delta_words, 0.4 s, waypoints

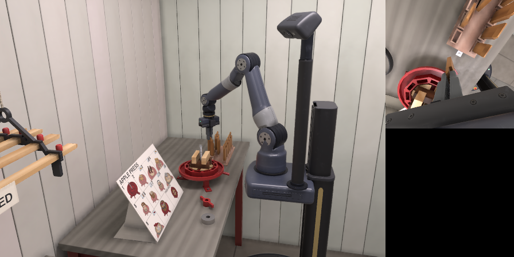R 74 627 1775, 0 100 0, 88 0 47, 5. Base. Camera 817, -1 31 95, 100 3 0

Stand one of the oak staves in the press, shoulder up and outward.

R left 23 up 22 near 66 ccw 33 close 5 B500500500
